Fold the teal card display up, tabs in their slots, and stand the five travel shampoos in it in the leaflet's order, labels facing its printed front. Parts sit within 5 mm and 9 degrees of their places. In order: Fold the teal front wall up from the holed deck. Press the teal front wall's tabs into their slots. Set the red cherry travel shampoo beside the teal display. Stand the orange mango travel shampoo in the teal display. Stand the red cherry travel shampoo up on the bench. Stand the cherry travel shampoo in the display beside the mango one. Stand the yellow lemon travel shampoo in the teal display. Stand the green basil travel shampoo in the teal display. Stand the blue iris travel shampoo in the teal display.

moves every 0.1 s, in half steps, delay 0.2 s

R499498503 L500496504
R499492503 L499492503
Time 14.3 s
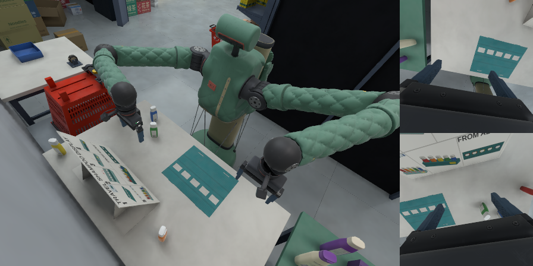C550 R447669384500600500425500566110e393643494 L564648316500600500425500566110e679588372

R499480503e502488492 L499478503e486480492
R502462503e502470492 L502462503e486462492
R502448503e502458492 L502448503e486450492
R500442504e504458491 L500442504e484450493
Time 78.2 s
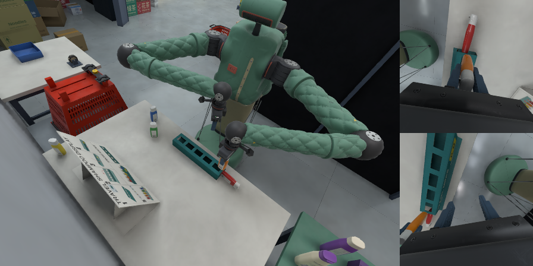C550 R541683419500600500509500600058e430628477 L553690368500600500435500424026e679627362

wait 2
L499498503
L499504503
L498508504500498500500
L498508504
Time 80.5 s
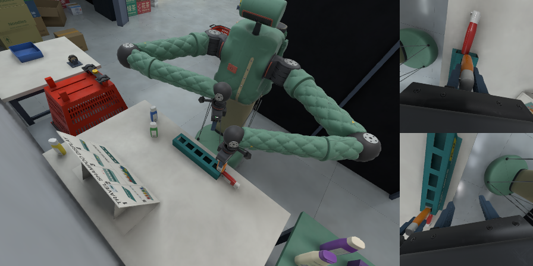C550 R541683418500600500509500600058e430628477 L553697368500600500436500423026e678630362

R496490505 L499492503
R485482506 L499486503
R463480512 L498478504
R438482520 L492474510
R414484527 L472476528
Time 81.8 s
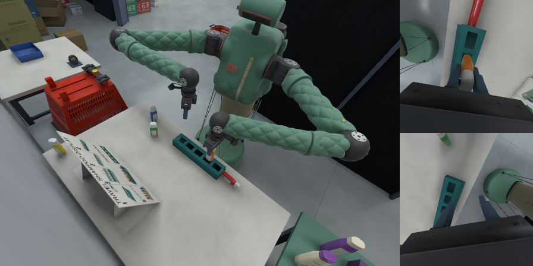C550 R502675429500600500509500600058e410627515 L538692381500600500437500423026e662626359

R470494508
R486496504
hold
L501496502
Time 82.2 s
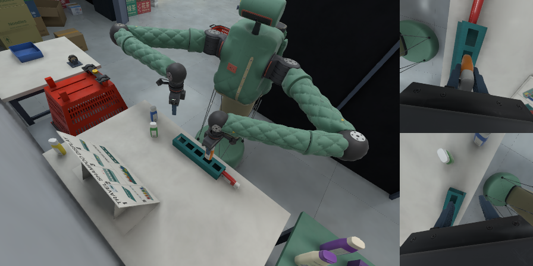C550 R489674432500600500509500600058e407627527 L537691382500600500437500423026e661626359

hold
hold
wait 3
L504498500
hold
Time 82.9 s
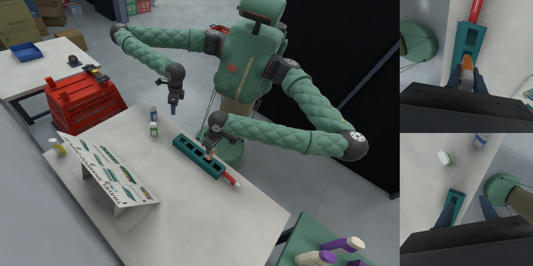C550 R489674432500600500509500600058e407627527 L537691382500600500437500423026e660626359

hold
hold
L501504502500498500500
L501512502
L501518502500498500500
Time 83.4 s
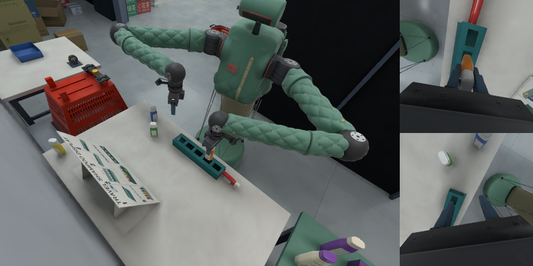C550 R489674432500600500509500600058e407627527 L537692381500600500437500423026e661626359

L503520501
L503520501
L501522502
L501530502
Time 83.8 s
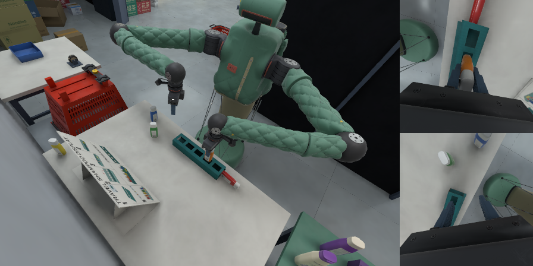C550 R489674432500600500509500600058e407627527 L537696381500600500438500422026e661629358

L501538502
L501536502
L501528502
L501520502
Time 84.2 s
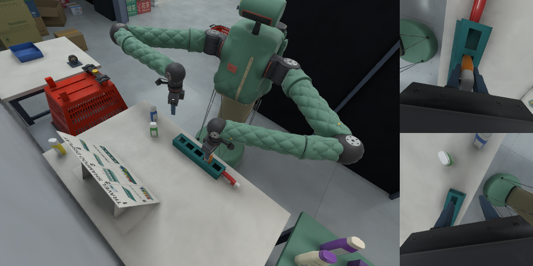C550 R489674432500600500509500600058e407627527 L537702381500600500438500422026e660632358

L501512502
hold
hold
hold
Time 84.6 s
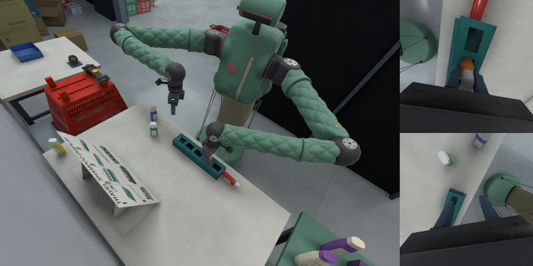C550 R489674432500600500509500600058e407627527 L537708381500600500438500422026e660635358

R490498499 L501498502500500500532
R476500495
R453502491 L501494502
R434506485 L501490502501500502500
